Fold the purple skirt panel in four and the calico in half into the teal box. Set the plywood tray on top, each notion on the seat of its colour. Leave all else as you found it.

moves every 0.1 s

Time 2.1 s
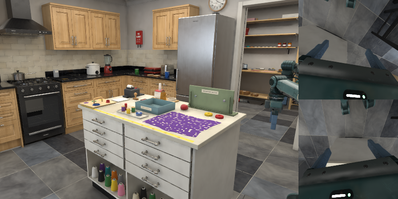C513 R704578559500600500453500412110e761537604 L651592497500600500453500412110e653550423

hold
R500498500 L500498500
R500494500e500494500 L500494500e500494500
R500488500e500487500 L500488500e500487500
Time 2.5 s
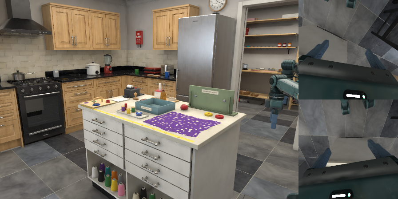C513 R704576559500600500453500412110e761536604 L651591497500600500453500412110e653549424

R500482500e500481500 L500482500e500481500
R500477500e500479500 L500477500e500479500
R500472500e500477499 L500472500e501477501
R500475500e500478499 L500475500e501477501
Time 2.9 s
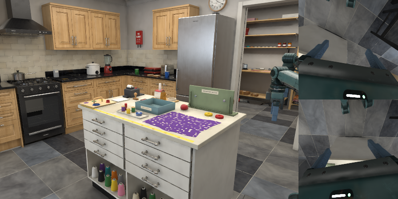C513 R704565559500600500453500412110e761527604 L651580497500600500453500412110e653540424

R500478500e500479500 L500478500e500479500
R500480500e500479500 L500480500e500480500
R500480500e500479500 L500481500e500480500
R500480500e500479500 L500480500e500479500
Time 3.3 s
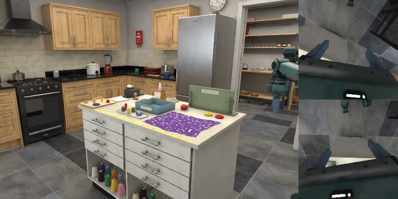C513 R704557559500600500453500412110e761519603 L651572497500600500453500412110e654531424

R500479500e500479500 L500479500e500479500
R500480500e500480501 L500480500e500479500
R500480500e500479500 L500480500e500479500
R500480500e500479500 L500479500e500479500
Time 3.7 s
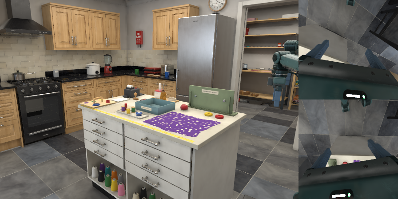C513 R704549559500600500453500412110e761510603 L651564497500600500453500412110e654522424

R500480500e500479500 L500479500e500480500
R500479500e500480500 L500480500e500480500
R500480500e500480500 L500480500e500480500
R500480500e500480500 L500480500e500480500
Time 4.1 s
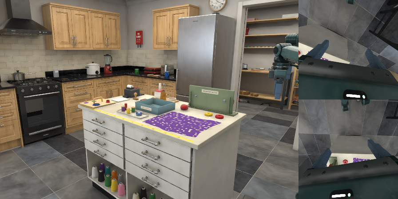C513 R704540559500600500453500412110e761501603 L651554497500600500453500412110e654514424

R500481500e500480500 L500480500e500480500
R500483500e500481501 L500483500e499481500
R500488500e500483502 L500488500e499483499
R500494500
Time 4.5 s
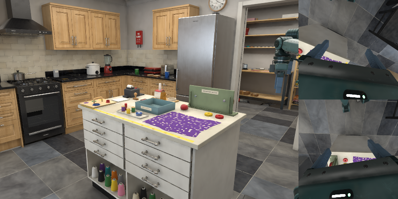C513 R704533559500600500453500412110e761493604 L651548497500600500453500412110e653506424

L500499500
hold
hold
hold
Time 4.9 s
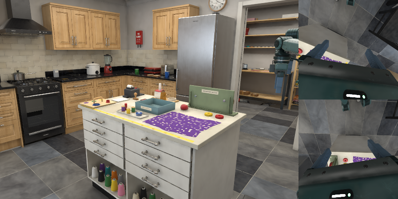C513 R704533559500600500453500412110e761493604 L651548497500600500453500412110e653505423

R500499500500508500500 L500499500500492500500
R500499500500517500500 L500499500500483500500
R500500500500526500500e506492495 L500500500500474500500
R500500500500532500500 L500500500500468500500
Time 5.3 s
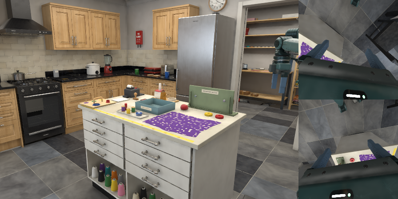C513 R704533559500600500430500428110e762491603 L651548497500600500479500402110e654504423

R500500500500535500500 L500500500500465500500
R500500500500536500500e507491492 L500500500500464500500e506491499
R500499500500536500500 L500500500500463500500
R501499500500536500500 L500499500500464500500
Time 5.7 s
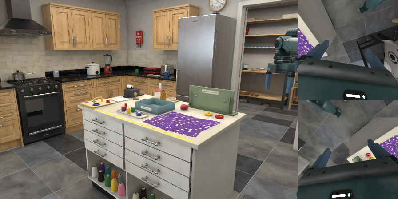C513 R704533559500600500404500473110e765487600 L651548497500600500531500405110e656501423

R500500500500536501500e502498498 L500499500500464500500
R500500500500536500500e499502502 L500500500500464500500
R500500500500536500500 L500500500500464500500
R500500501500535500500e502498498 L500500500500466500500e507491500
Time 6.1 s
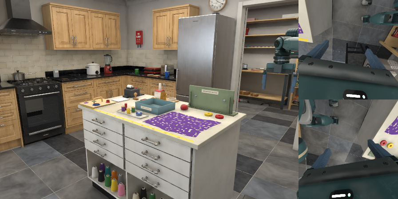C513 R704533559500600500403500524110e766487599 L651548498500600500574500433110e658498423

R500500500500528500500e500500500 L500500500500472500500
R500500500500519500500e497504503 L500500500500480500500
R500500500500510500500 L500500500500490500500
hold
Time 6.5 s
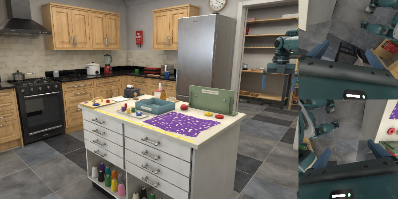C513 R704533559500600500412500547110e765487600 L651548498500600500588500453110e660496423

hold
L500500500500500500500
hold
B504502503
B511505509
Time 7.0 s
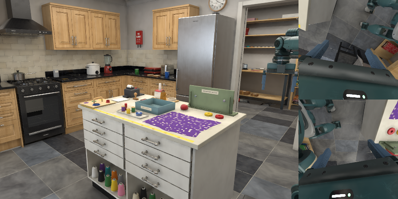C513 R703533559500600500412500547110e765487600 L651548497500600500588500453110e660496423

B520510515
B528514521
B536518527
B542521533
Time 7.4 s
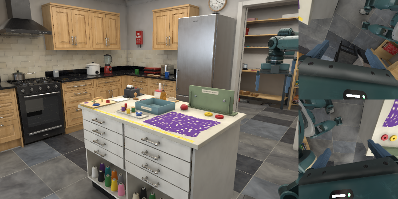C513 R687533556500600500409500541110e746487600 L639548491500600500591500458110e652496418

B548524537
B553527541
B557530544
B560532547
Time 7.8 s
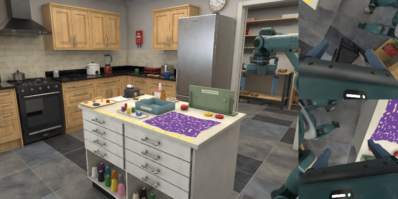C513 R655533547500600500405500531110e709487598 L615548478500600500595500469110e636496406

B563533549
B564534551
B564534550
B563533549
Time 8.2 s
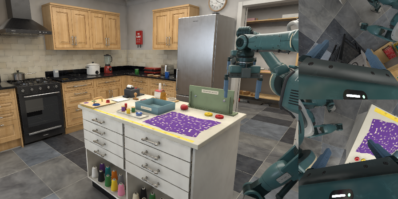C513 R618533531500600500401500516110e663487589 L588548457500600500599500484110e620496388

B562532548
B559531546
B554529543
B549525539
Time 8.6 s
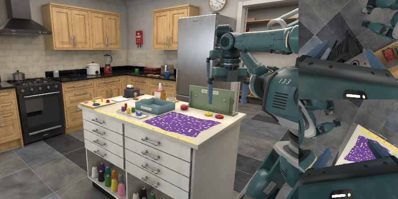C513 R585533512500600500400500503110e623487575 L565548433500600500600500497110e606496370

L502499500 B544522534
B538519529
B530515523
B522511517
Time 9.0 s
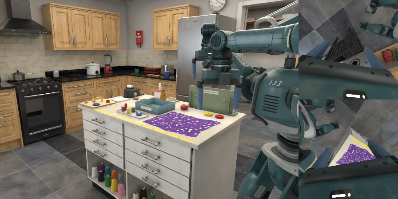C513 R565533496500600500400500494110e597487563 L553548417500600500600500506110e599496358

B514507511
B507503505
hold
hold
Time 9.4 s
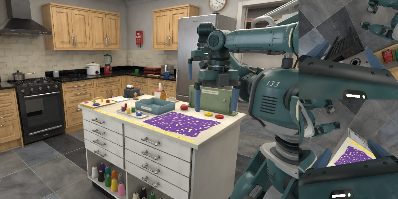C513 R561533493500600500400500492110e591487560 L550548413500600500600500508110e597496355

hold
hold
hold
B504500500
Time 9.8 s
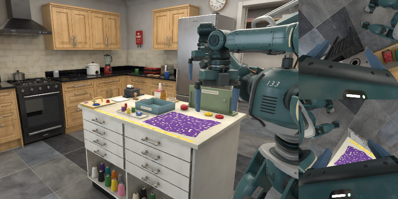C513 R561533493500600500400500492110e592487561 L550548413500600500600500508110e598496355

B515499500
B529499499
B536499499
B532499499
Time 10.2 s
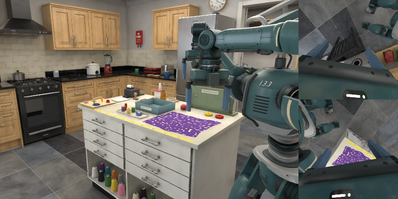C513 R552533493500600500400500492110e582487560 L540548413500600500600500508110e588496355

B517500500
hold
B499500500
hold
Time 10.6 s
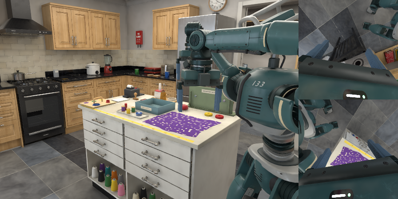C513 R547533492500600500400500492110e578487560 L536548413500600500600500508110e583496354

B503500500
B505500500
B506500500
B506500500
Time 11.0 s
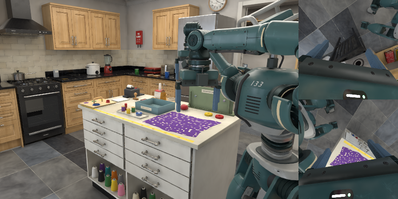C513 R546533492500600500400500492110e576487560 L534548413500600500600500508110e581496354

B507500500
B507500500
B508499500
B509499500
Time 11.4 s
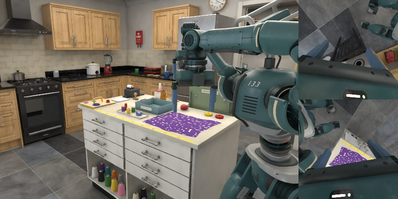C513 R543533492500600500400500492110e573487560 L532548413500600500600500508110e579496354

B510500500
B510500500
B510500499
B510500499
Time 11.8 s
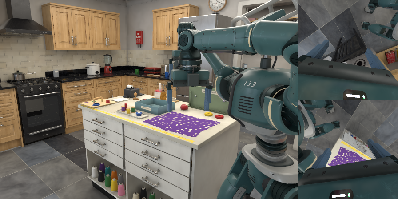C513 R538533492500600500400500492110e569487560 L527548412500600500600500507110e574496354

B511500500
B511499500
B511499500
B511500500
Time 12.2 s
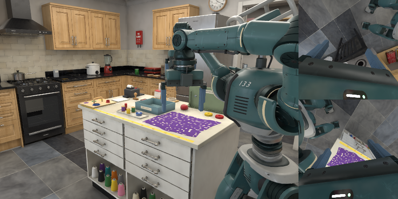C513 R534533492500600500400500492110e564487560 L522548412500600500600500507110e570496354

B511500500
B511500500
B511500500
B511500500
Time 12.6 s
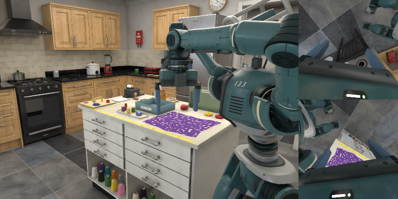C513 R529533492500600500400500492110e560487559 L518548412500600500600500507110e565496354

B510499499
B509499499
B509500500
B508500500
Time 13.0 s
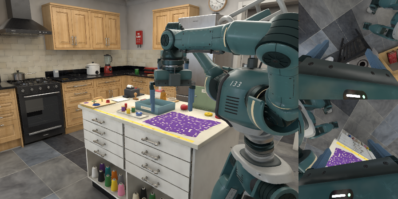C513 R525533492500600500400500493110e556487559 L514548412500600500600500507110e561496354

B507500500
B507500500
B506500500
B505500500
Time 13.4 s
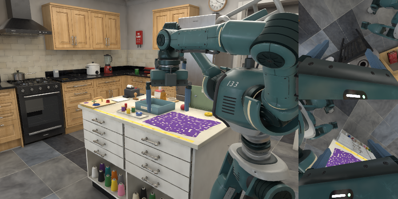C513 R522533492500600500400500493110e553487559 L511548412500600500600500507110e558496353

B504500500
B503500500
B502500500
B502500500
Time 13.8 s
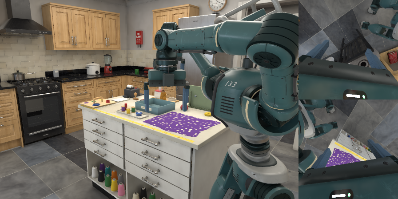C513 R521533492500600500400500493110e552487559 L510548412500600500600500507110e557496353

hold
hold
hold
hold
hold
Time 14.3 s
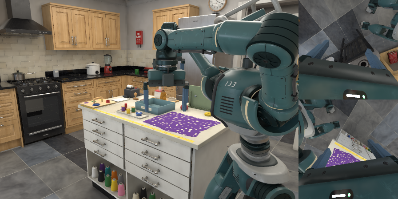C513 R521533491500600500400500493110e551487559 L509548412500600500600500507110e556496353

hold
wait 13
B496499496
B488497489
B478494480
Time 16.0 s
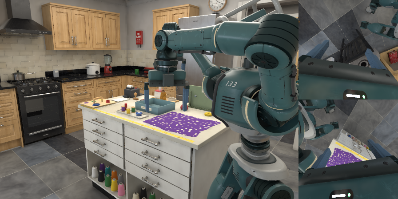C513 R524533494500600500400501495110e555487560 L511548414500600500600500505110e557496354

B468491470
B459488461
B451487454
B444485448
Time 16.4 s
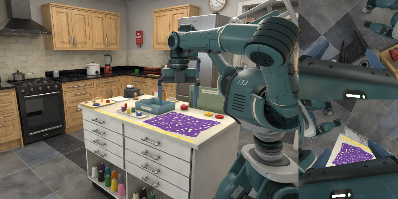C513 R542533507500600500400500504110e581487570 L522548429500600500600500495110e561496365

B439485443
B435484439
B432483436
B431483436
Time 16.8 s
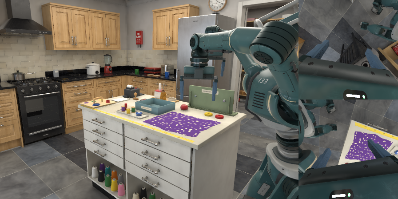C513 R583533526500600500403500524110e627487580 L547548454500600500597500476110e572496382

B432483436
B434484438
B438485442
B444486447
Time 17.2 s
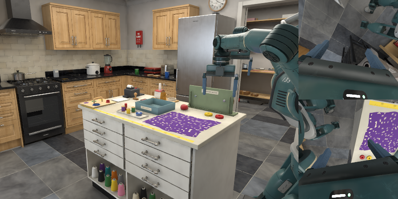C513 R623533536500600500409500541110e676487581 L574548471500600500591500459110e586496396

B451487453
B458489460
B466491469
B476493478
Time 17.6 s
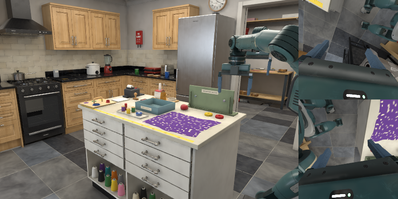C513 R647533539500600500414500551110e708487577 L592548480500600500586500449110e596496404

B487496487
hold
B500499500
B500498502
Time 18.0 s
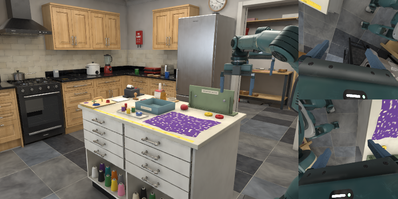C513 R650533539500600500414500552110e714487576 L594548481500600500585500448110e598496406

B498496503
B497494503
B497493504
B497492505
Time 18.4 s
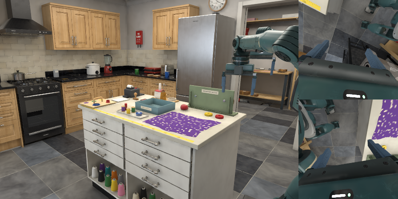C513 R651533540500600500414500551110e715487578 L596548481500600500586500449110e601496406

B497491506
B496489507
B495488508
B495487508
